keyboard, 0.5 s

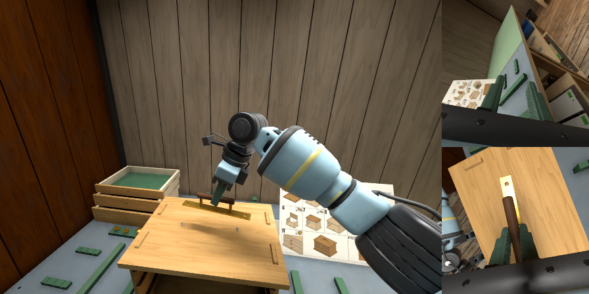R -10 277 393, -35 94 8, 29 3 96, 15. L 180 495 132, 97 24 8, -20 93 -30, 36. Base. Head 10 19. Camera 620, 0 32 95, 100 0 0

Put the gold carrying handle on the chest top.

R> a19 f48 w9 i1 q9 x15
